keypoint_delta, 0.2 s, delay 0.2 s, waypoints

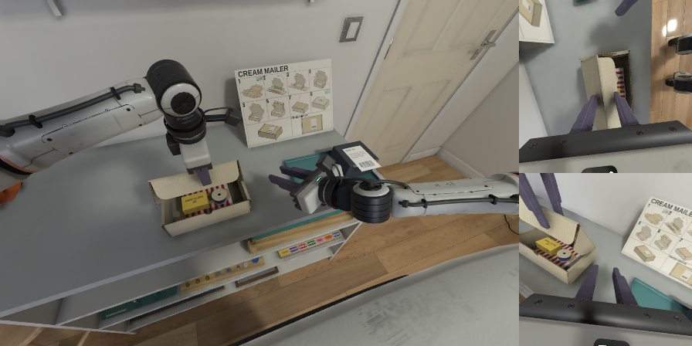R 56 416 367, -56 48 68, 73 -10 67, 34. L -147 377 339, -9 97 23, 34 25 -91, 41. Base. Head -18 48. Camera 543, 0 74 67, 100 0 0

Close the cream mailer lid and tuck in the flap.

R508471530502533458484538463 L510524472486496539491482526 B500500500
